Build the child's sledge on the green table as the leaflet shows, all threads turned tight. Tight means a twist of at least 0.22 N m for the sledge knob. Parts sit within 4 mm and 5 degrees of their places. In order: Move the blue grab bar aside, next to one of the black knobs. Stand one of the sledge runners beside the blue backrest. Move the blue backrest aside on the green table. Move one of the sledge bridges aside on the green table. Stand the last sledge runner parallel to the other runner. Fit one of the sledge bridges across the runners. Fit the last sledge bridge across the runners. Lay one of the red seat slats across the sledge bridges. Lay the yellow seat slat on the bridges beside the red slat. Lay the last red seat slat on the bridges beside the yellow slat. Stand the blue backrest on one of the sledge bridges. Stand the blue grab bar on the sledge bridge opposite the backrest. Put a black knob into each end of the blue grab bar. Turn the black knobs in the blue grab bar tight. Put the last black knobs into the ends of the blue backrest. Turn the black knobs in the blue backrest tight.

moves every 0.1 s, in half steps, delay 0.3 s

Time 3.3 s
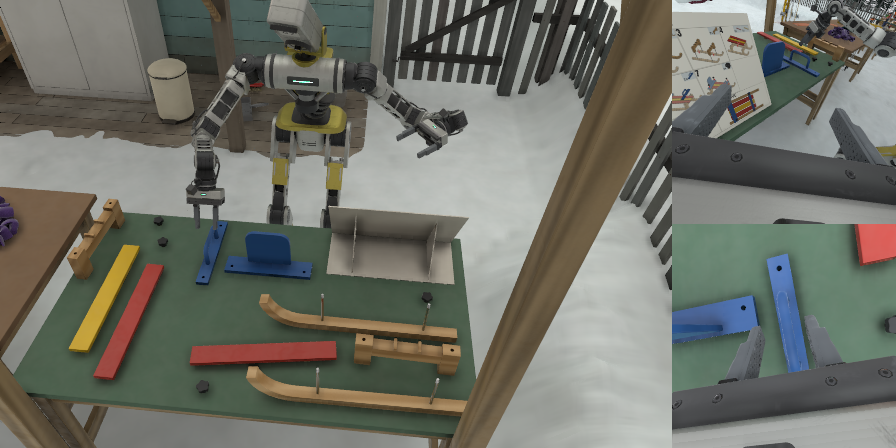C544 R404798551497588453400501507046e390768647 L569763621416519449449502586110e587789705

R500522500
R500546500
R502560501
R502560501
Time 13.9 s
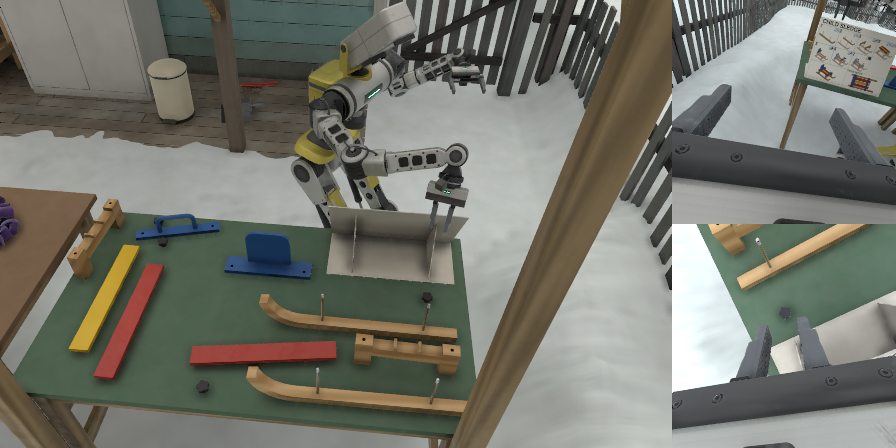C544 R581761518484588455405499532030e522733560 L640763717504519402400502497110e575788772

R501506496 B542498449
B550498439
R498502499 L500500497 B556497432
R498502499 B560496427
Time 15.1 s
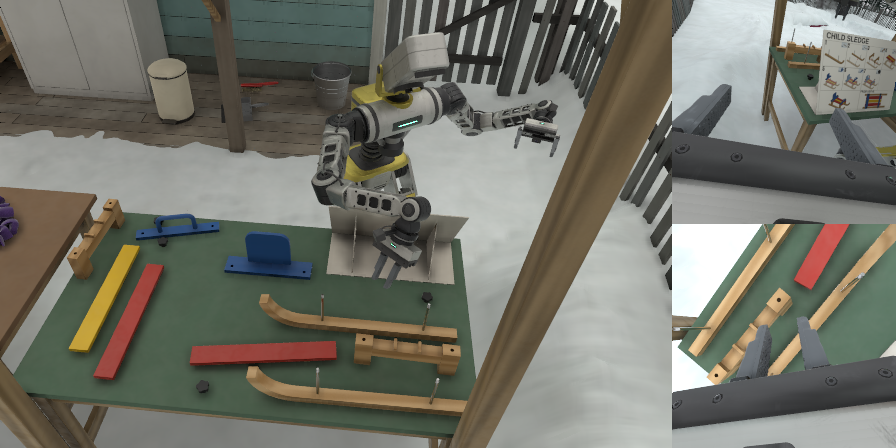C544 R534761466466588468431500572030e502733531 L678763615458519411410502543110e644788698

R503498502 L501498506
hold
L500500500
hold
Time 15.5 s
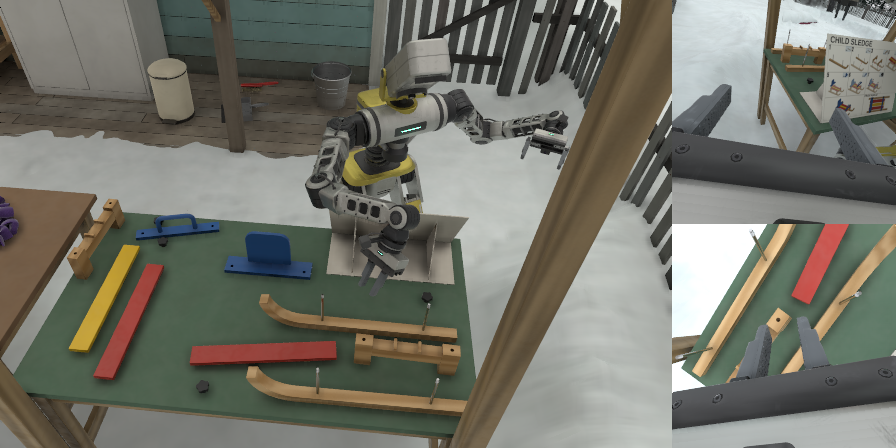C544 R527761462464588470435500576030e498733528 L679763603454519414412502548110e652788684

hold
hold
R500506503503492500500
R499512504507484500532
R498520506513476500500
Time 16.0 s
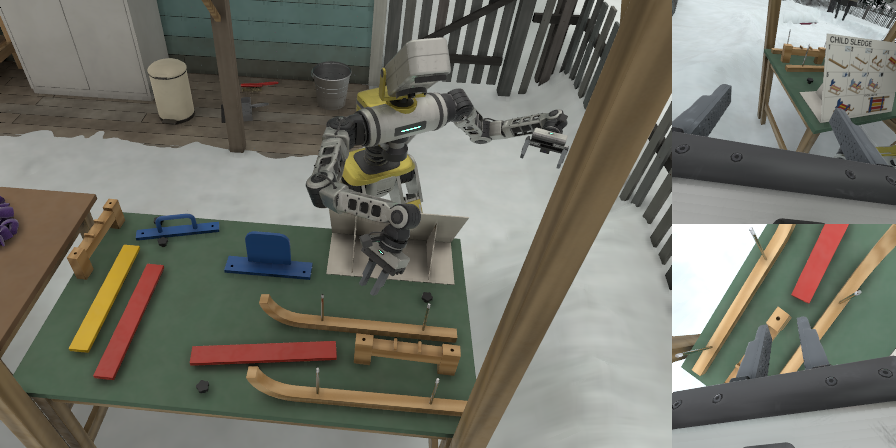C544 R528761462464588469434500576030e498733528 L679763604454519413412502547110e651788685

R500524507516470499500
R501526508516466499500
R500526510516466499500
R500528510514464498500
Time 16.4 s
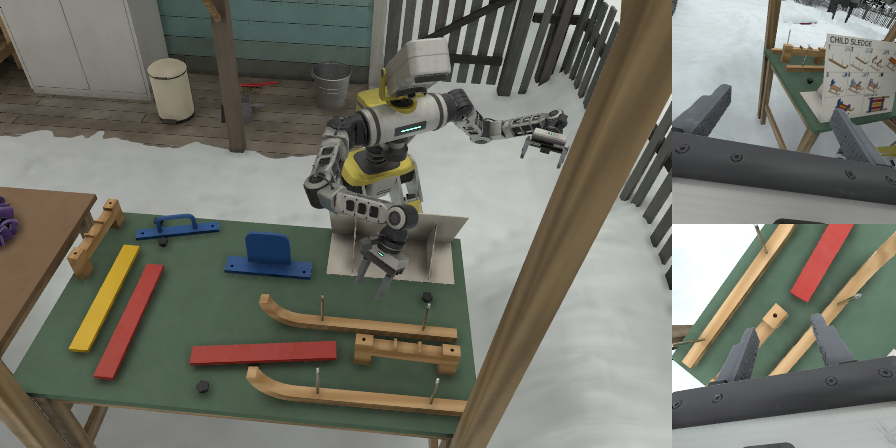C544 R528763463466589470429497570059e496734528 L679763604454519413412502547110e651788685

R501528508514464498500
R501526508514464498500
R501526508512464497500
R498526509511464498500
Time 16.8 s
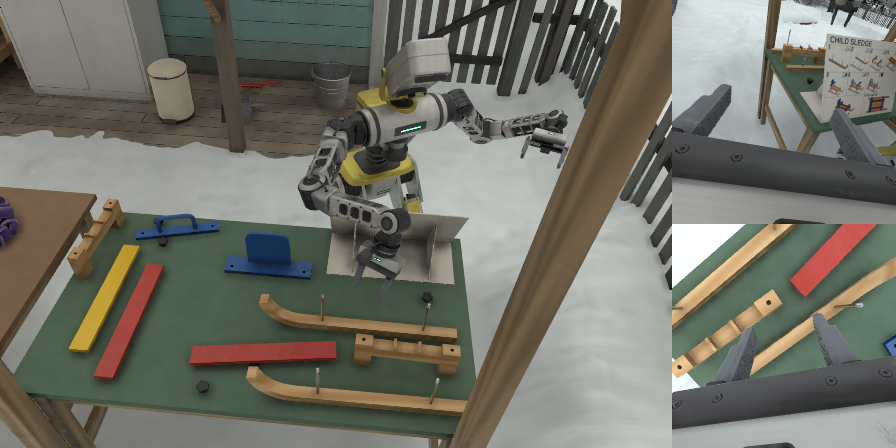C544 R528769465475593473412490547062e492737529 L679763604454519413412502547110e651788685

R498526509510464497500
R500526510510464497500
R500526510510464497500
R501526508508464496500
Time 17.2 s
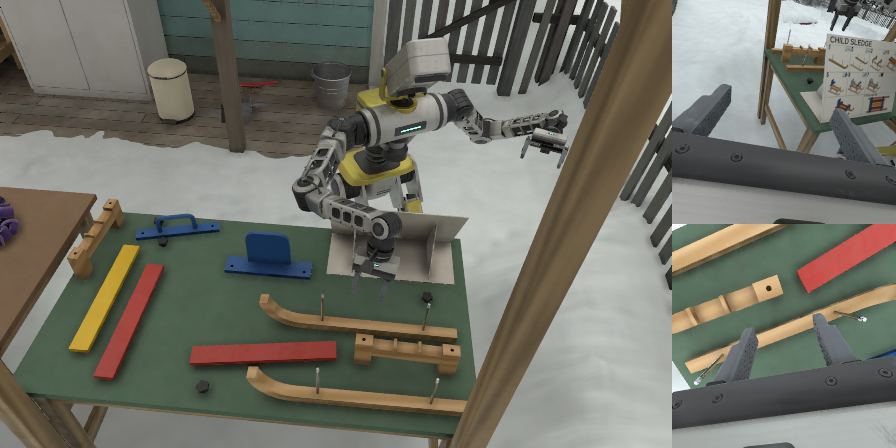C544 R528775467484596476403489521062e488739530 L679763604454519413412502547110e651788685

R501526508508464496500
R500526510506464495500
R500528510506462495500
R500526510506462495500
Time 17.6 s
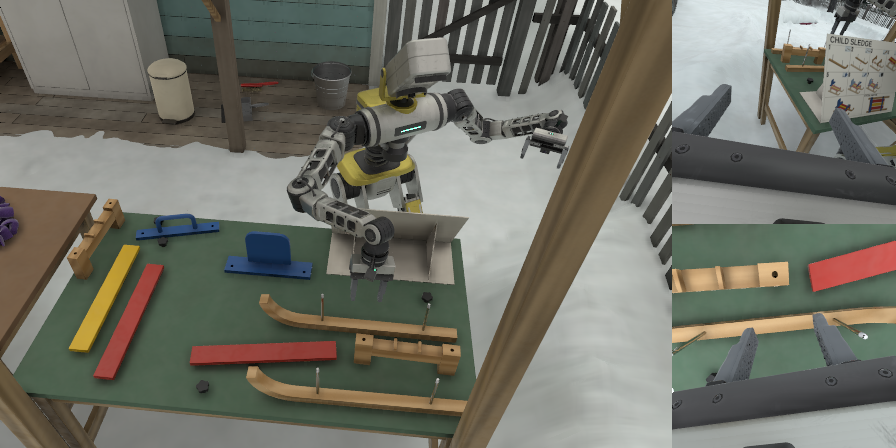C544 R528780469491597479401490497062e484742532 L679763604454519413412502547110e651788685

R500526507504462495500
R501524508502462494500
R500526510502464494500
R500526510502464494500
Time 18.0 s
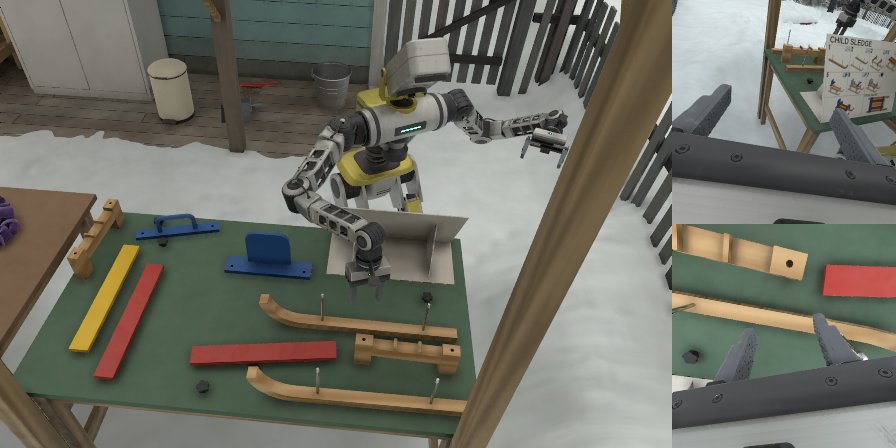C544 R528786471501599483406495466062e481744533 L679763604454519413412502547110e651788685

R500526510502462494500
R500524507500462493500
R500524510500462493500
R500526510499464492500
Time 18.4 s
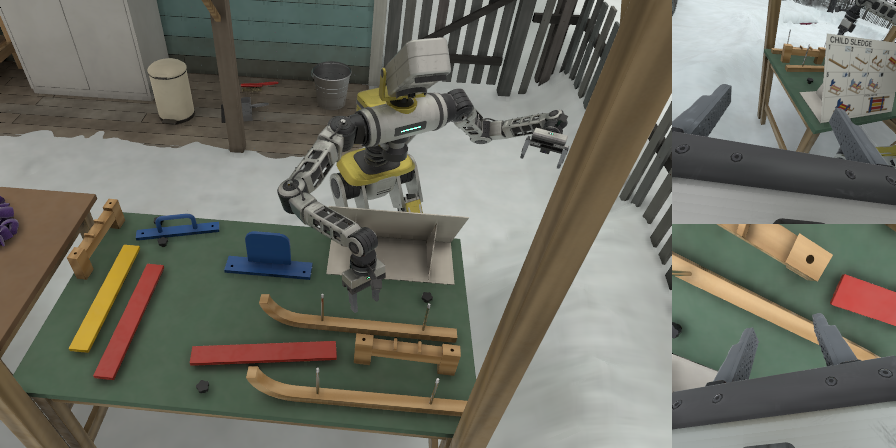C544 R528791473508599486417499445062e477746535 L679763604454519413412502547110e651788685

R500526510499464492500
R501524508496464492500
R501524508496462492500
R500524510494462491500
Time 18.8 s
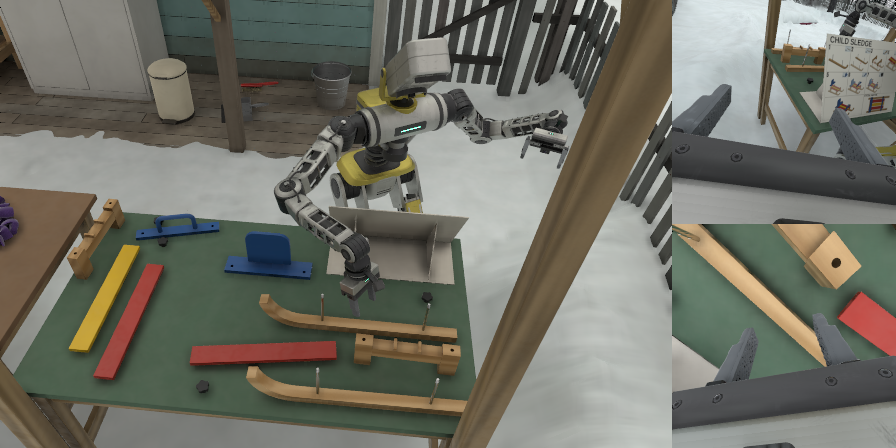C544 R529797475518598490438503422062e474748537 L679763604454519413412502547110e651788685

R498526509494464491500
R498526509494464491500
R501524508494466491500
R500520507493472492500
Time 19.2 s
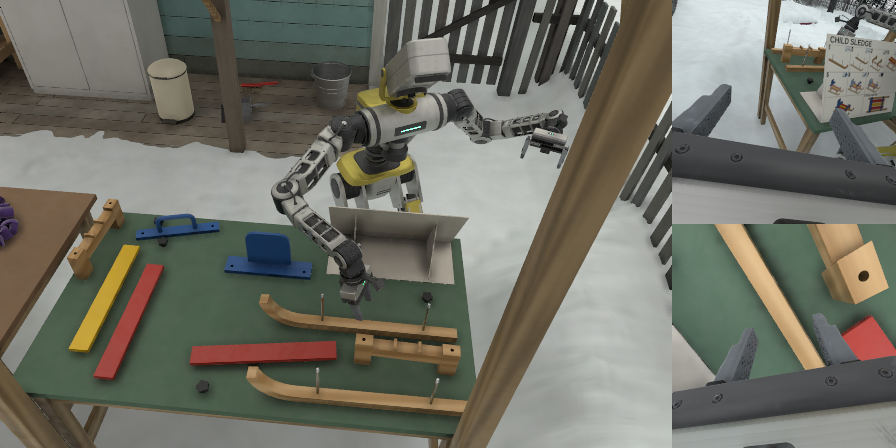C544 R529802477527596493462504408062e472751539 L679763604454519413412502547110e651788685

R501514506495480494500
R500506503498488496500
R500502500
hold
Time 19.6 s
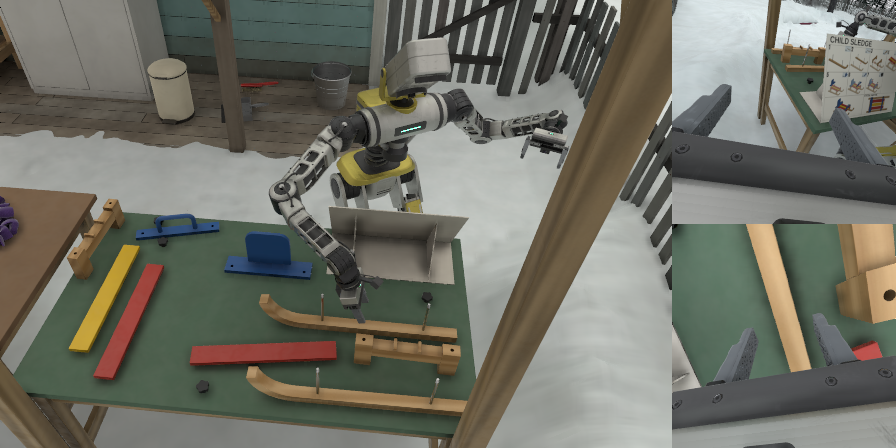C544 R529807479534594496485501401062e470753541 L679763604454519413412502547110e651788685

hold
R500522500
R500546500
R500562500
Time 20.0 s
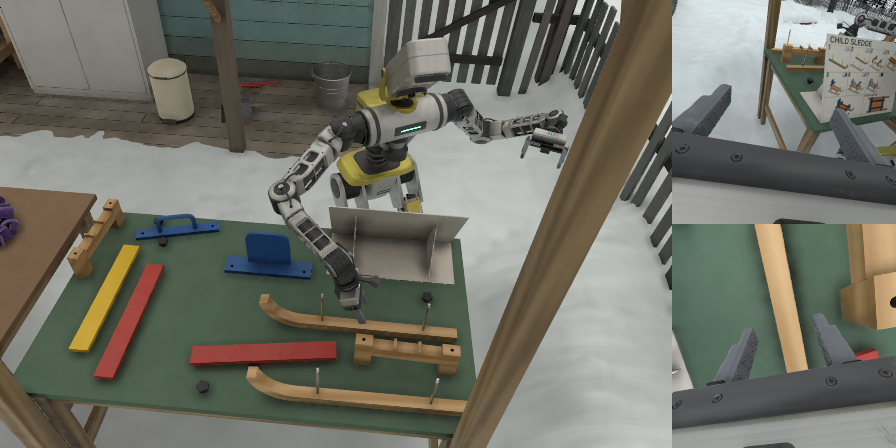C544 R529808479536593497490500400062e470753541 L679763604454519413412502547110e651788685

R500560497
R501554498
R500544500
R500530500
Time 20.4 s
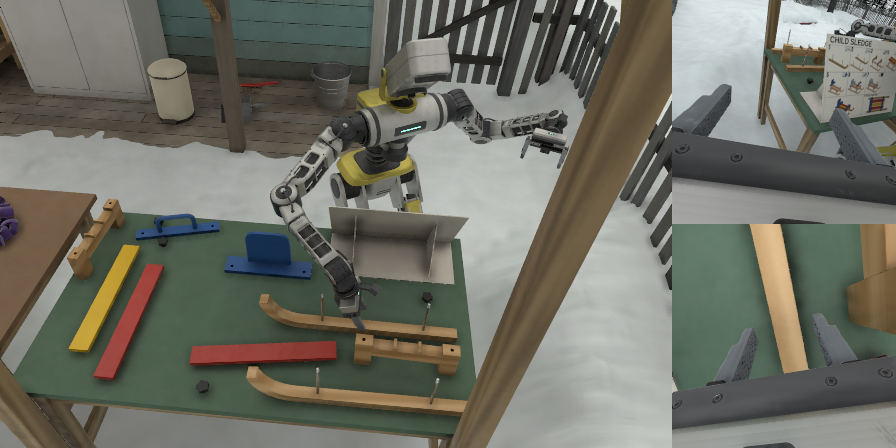C544 R529818479536593497490500400062e471756541 L679763604454519413412502547110e651788685

R500520500
hold
hold
R500500500500500500460
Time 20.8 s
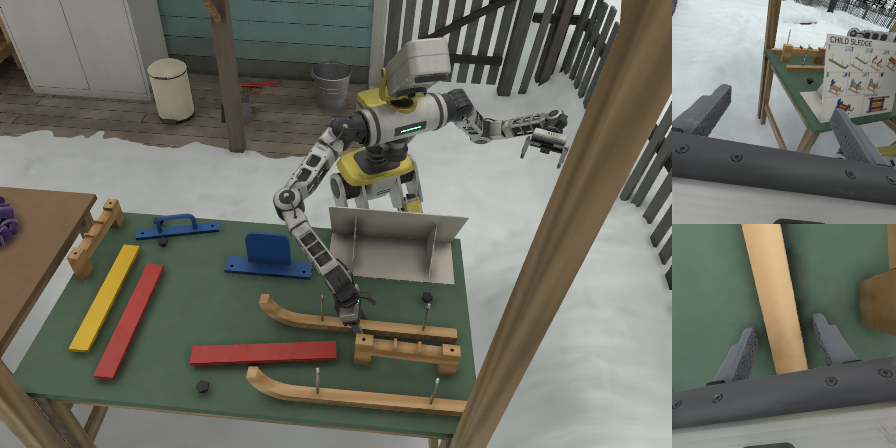C544 R529826479536593497490500400062e473760541 L679763604454519413412502547110e651788685

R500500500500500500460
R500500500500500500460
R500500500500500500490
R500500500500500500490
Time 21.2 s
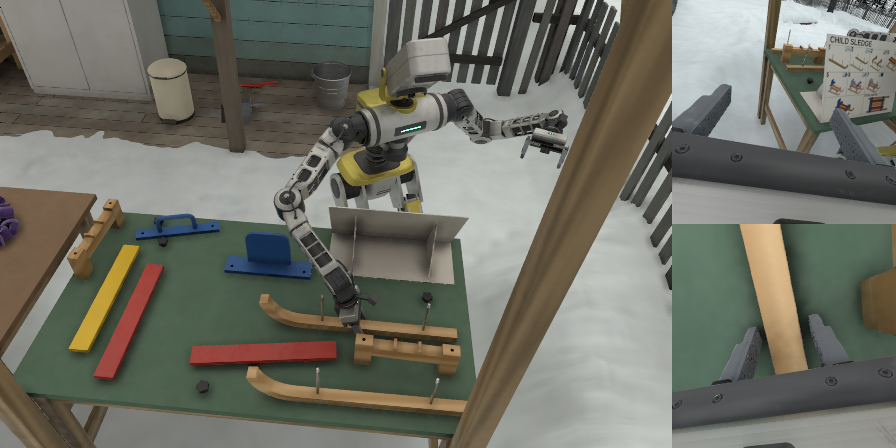C544 R529827479536593497490500400054e473760541 L679763604454519413412502547110e651788685

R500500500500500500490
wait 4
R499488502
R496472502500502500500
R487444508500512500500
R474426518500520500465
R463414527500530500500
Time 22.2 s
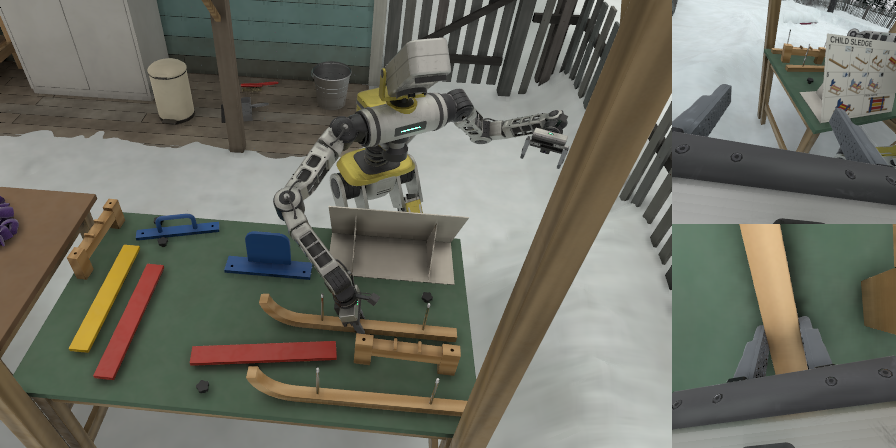C544 R528826479536593497490500400034e473760541 L679763604454519413412502547110e651788685

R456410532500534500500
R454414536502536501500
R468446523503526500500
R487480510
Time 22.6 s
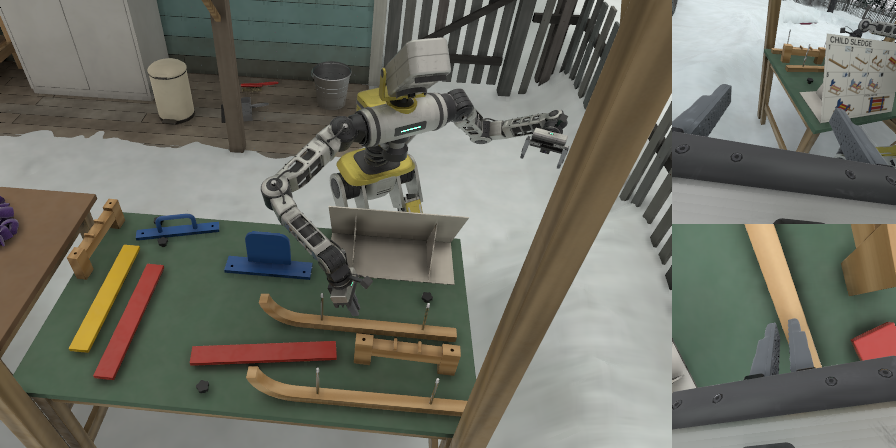C544 R522810483534593490473500404000e463753546 L679763604454519413412502547110e651788685

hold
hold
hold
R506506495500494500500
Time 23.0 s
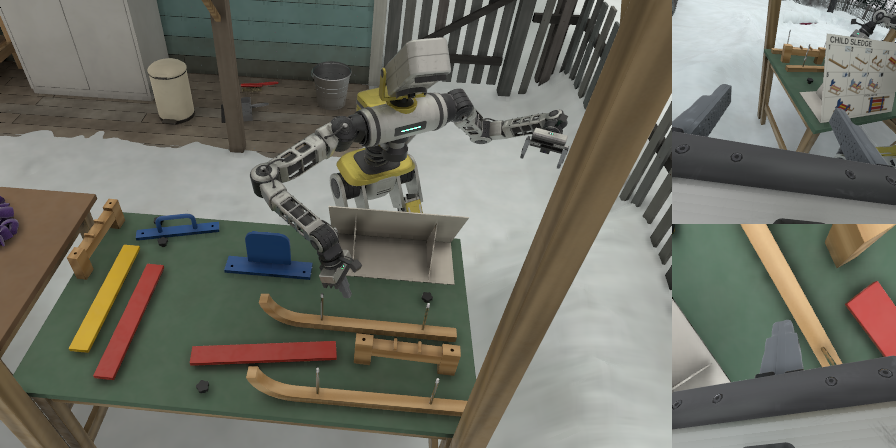C544 R517800487533593486459501409000e455747552 L679763604454519413412502547110e651788685

R514512491500488500540
R525518483500480500540
R534524478499474502540
R538528476499470502523
R535526476500472500500
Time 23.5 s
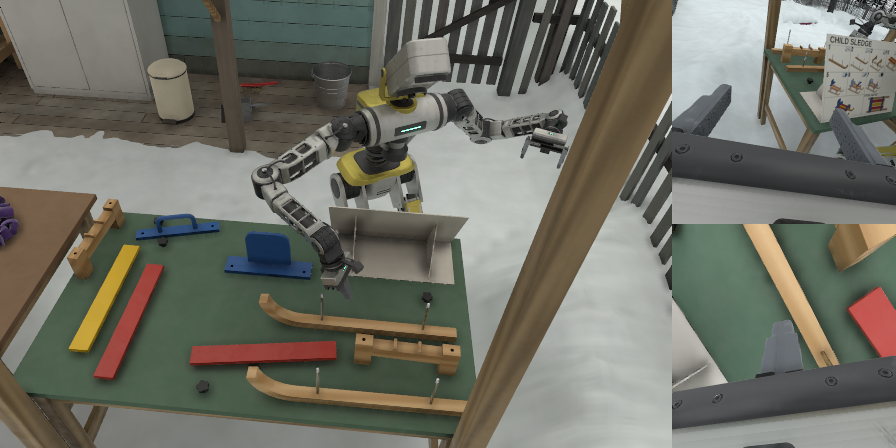C544 R519801486533593488463501407009e457748551 L679763604454519413412502547110e651788685

R527520480498478499500
R520514487498484499500
R510508493
R504502498500496500500
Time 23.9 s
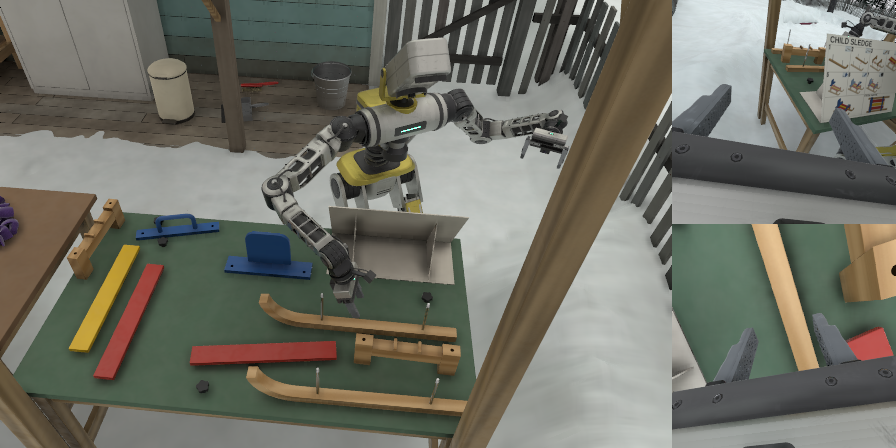C544 R525806482535594493480500402062e466752544 L679763604454519413412502547110e651788685

hold
R500500500
R500504500
R498524499
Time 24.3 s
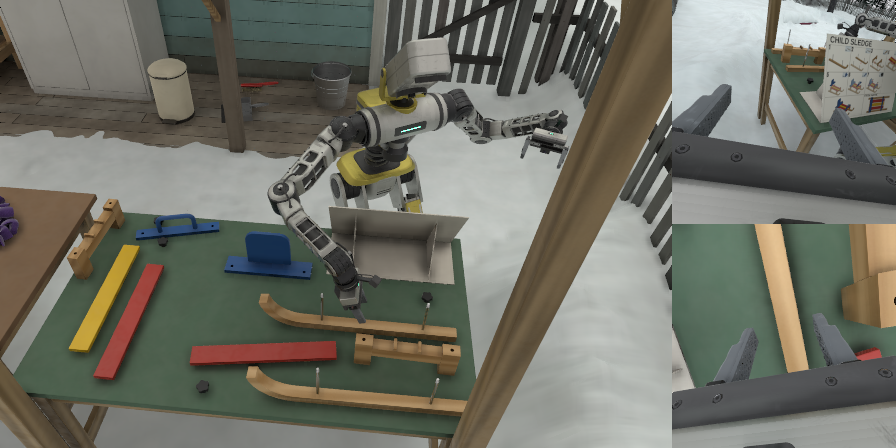C544 R528808480536593496490500401062e469754542 L679763604454519413412502547110e651788685

R498544499
R500558500
R501560498
R500554500
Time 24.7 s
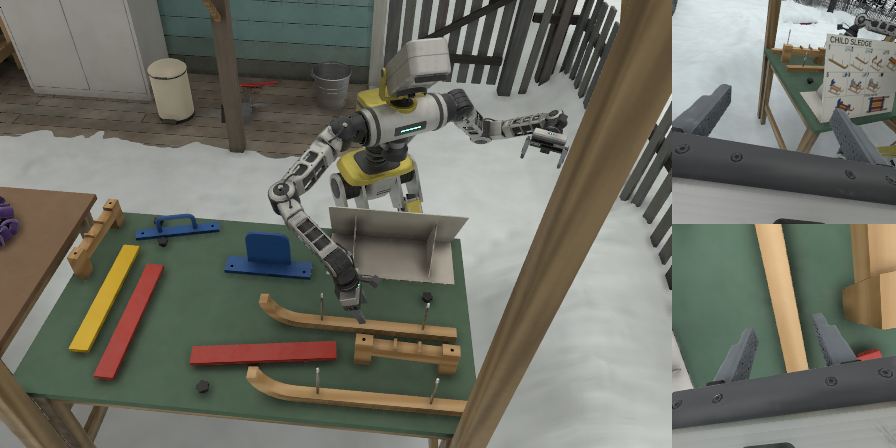C544 R528810480536593497491500400062e469755542 L679763604454519413412502547110e651788685

R500544500
R500530500
R500520500
hold
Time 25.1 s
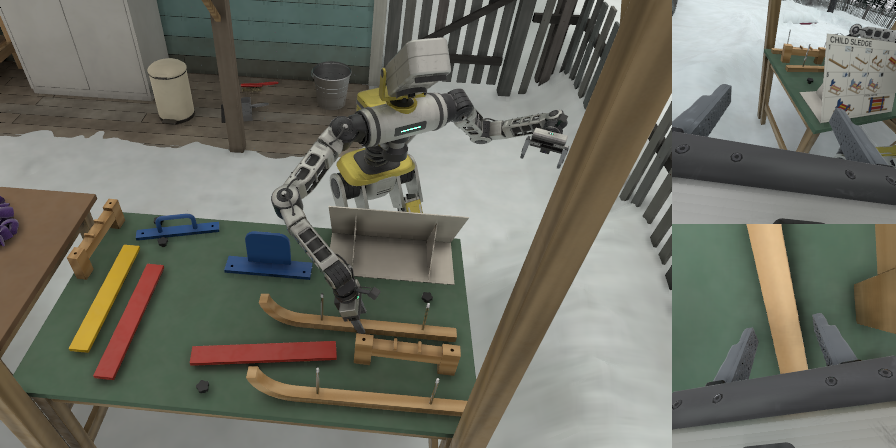C544 R528822479536593497491500400062e471759542 L679763604454519413412502547110e651788685

R500502500
hold
R500500500500500500460
R500500500500500500460
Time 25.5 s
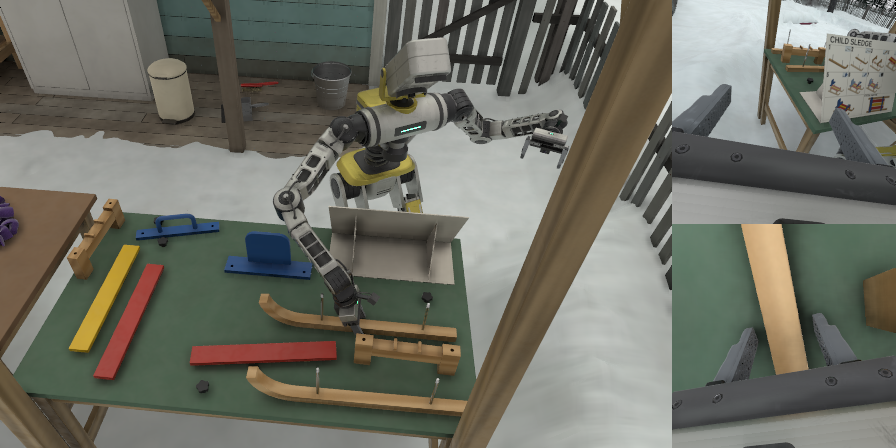C544 R528827479536593497491500400062e472761542 L679763604454519413412502547110e651788685

R500500500500500500460
R500500500500500500467
hold
hold
hold
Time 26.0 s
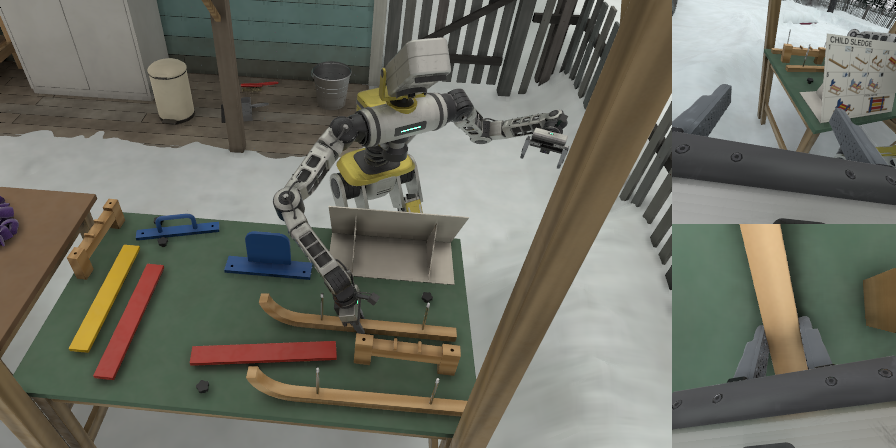C544 R528827479536593497491500400033e472761542 L679763604454519413412502547110e651788685

hold
R499488502
R496472502500502500500
R487444508500512500500
R475422517500522500500
R463406527500530500500
R455402534500532500500
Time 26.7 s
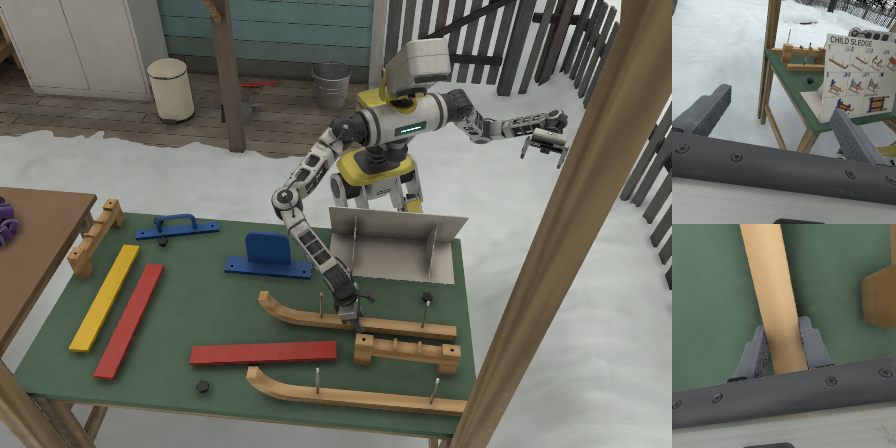C544 R528824480536593496489500401034e471760542 L679763604454519413412502547110e651788685

R451406536500536500500
R451414536500538500500
R451424536500538500500
R449430535500536500500
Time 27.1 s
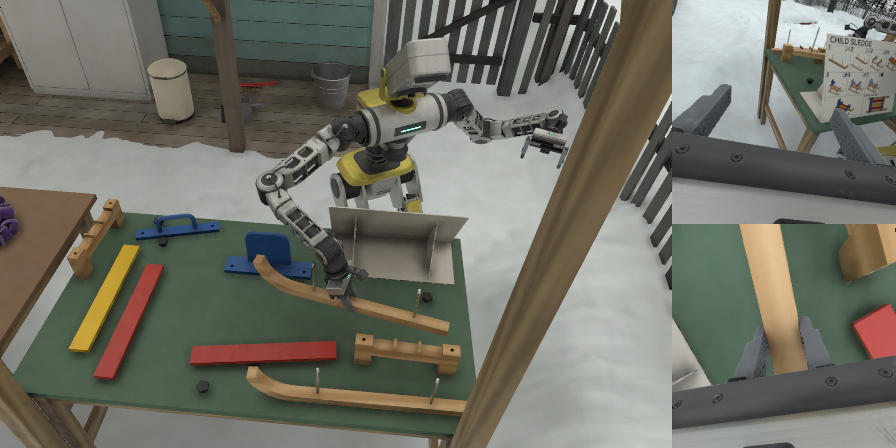C544 R520805486534593488467500406034e460751549 L679763604454519413412502547110e651788685

R448444536501538498500
R448458536501538498500
R450476538502538501500
R450488538502538501500
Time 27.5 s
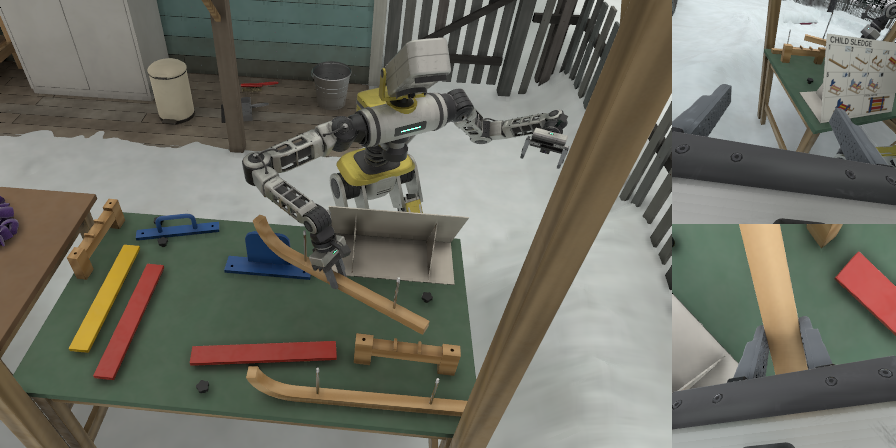C544 R511791492529593479444499417034e449741560 L679763604454519413412502547110e651788685

R450496538502538501500
R447498538502538501500
R447498538502536501500e484470558
R447498538500536500500e490476554
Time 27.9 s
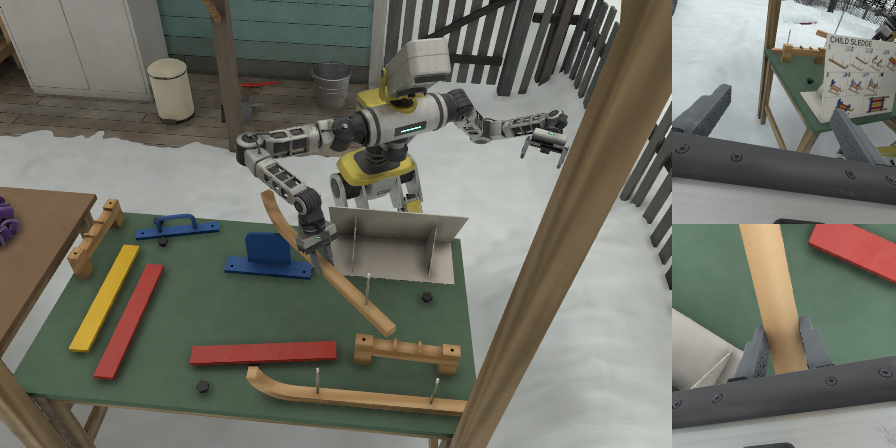C544 R499786501522593471420500440034e442733572 L679763604454519413412502547110e651788685

R450496538500538500500
R449496539502538501500
R449498539503538500500
R449498539503538500500
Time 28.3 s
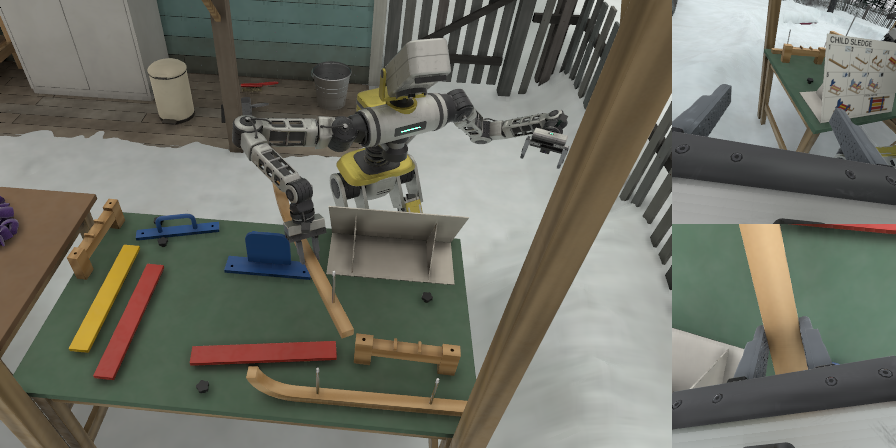C544 R488786509513593465406500465034e439726585 L679763604454519413412502547110e652789685

R449498539502538501500
R449498539500538500500
R450498540500538500500
R449498542503536500500
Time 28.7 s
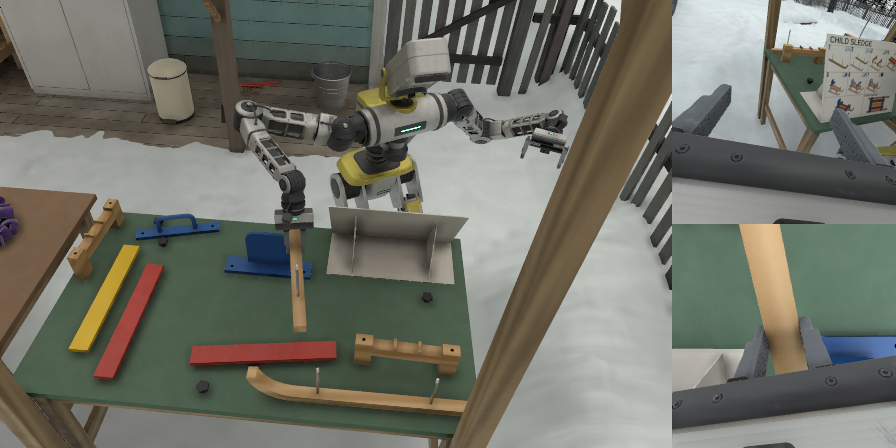C544 R478786516504593464400500490034e438720596 L679763604454519413412502547110e651788685

R447498541503536500500
R447496541503538500500
R450496540500540500500e510492540
R450498540500538500500
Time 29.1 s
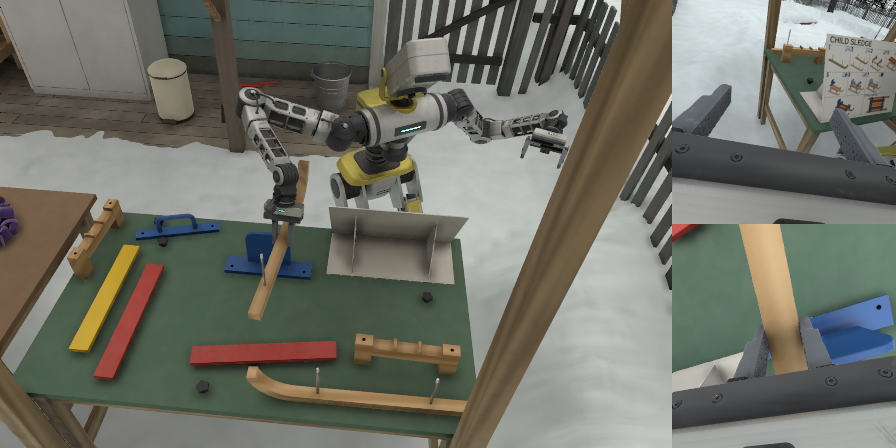C544 R466786526492593465402500522034e440715607 L679763604454519413412502547110e651788685

R449498542500538500500
R449496542503538500500
R449498542503538500500
R450498540500538500500
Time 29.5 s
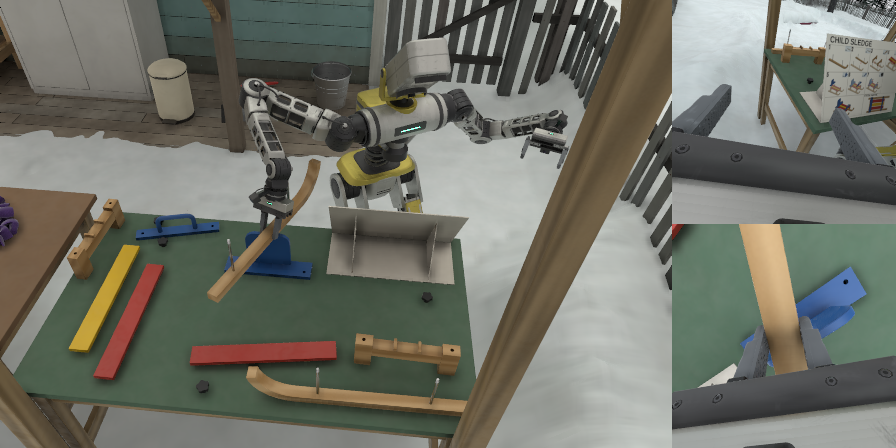C544 R455786534482593468413500549034e442712616 L679763604454519413412502547110e651788685

R451498543500538500500
R451496543500538500500
R449498542500538500500
R450502540500538500500
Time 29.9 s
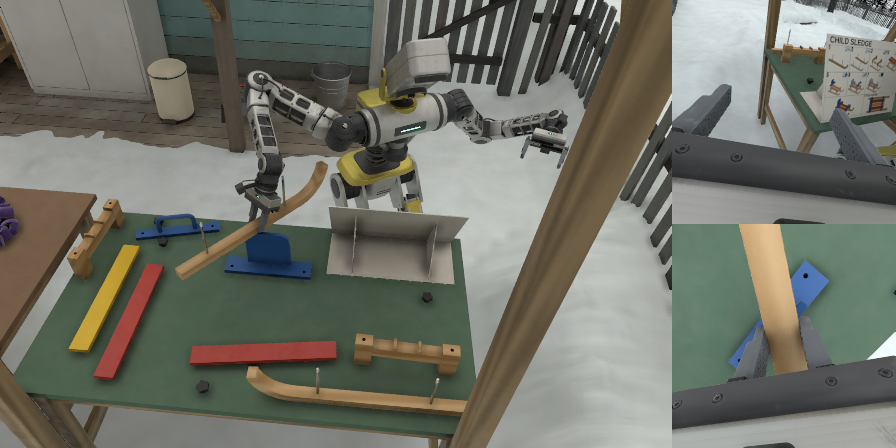C544 R444786543474593475431500573034e445710623 L679763604454519413412502547110e651788685

R453518540503536500500e502506511
R457536538502534501500
R463564533500530500500
R470588527498524499500
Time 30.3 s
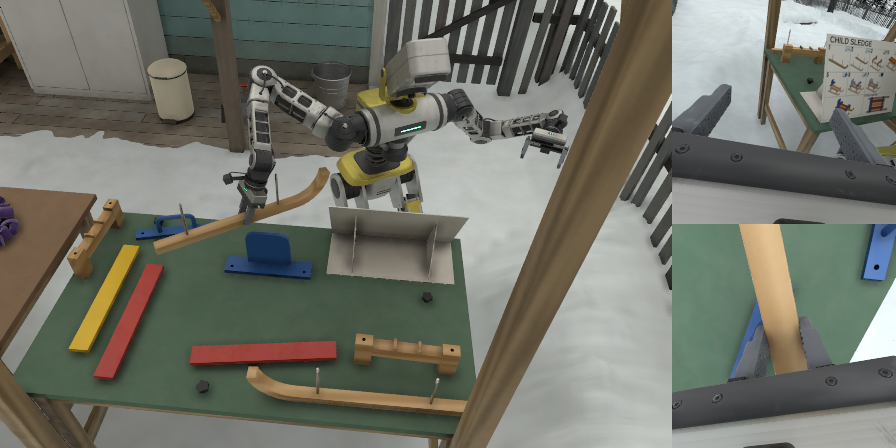C544 R433787552468593484455500589034e448708628 L679763604454519413412502547110e651788685

R480602520500516497500
R489602512501510498500
R498584506
R502562501e485536474
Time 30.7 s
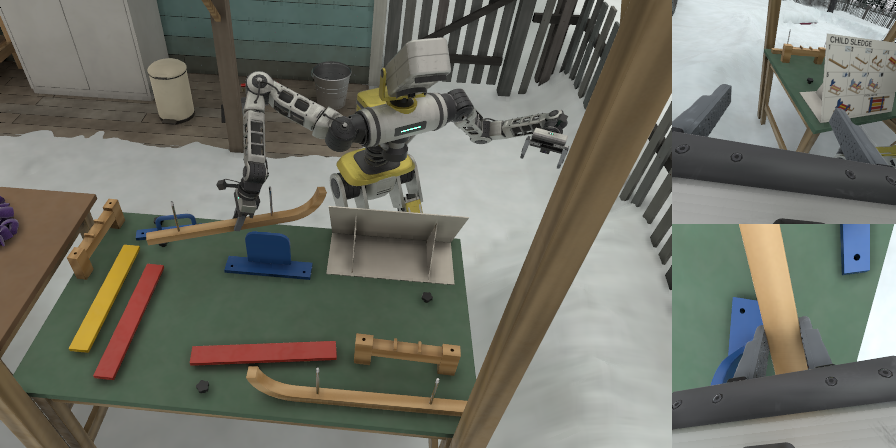C544 R426800558465593490473500596034e445712626 L679763604454519413412502547110e651788685

R503532500
hold
R502496501
hold
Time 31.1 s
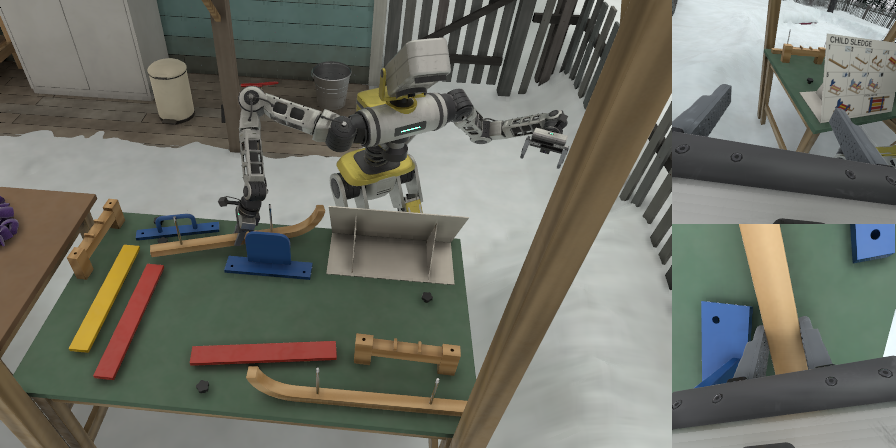C544 R424819560465593492477500597034e440720619 L679763604454519413412502547110e651788685

hold
hold
R502510501
R502522501
R501528498
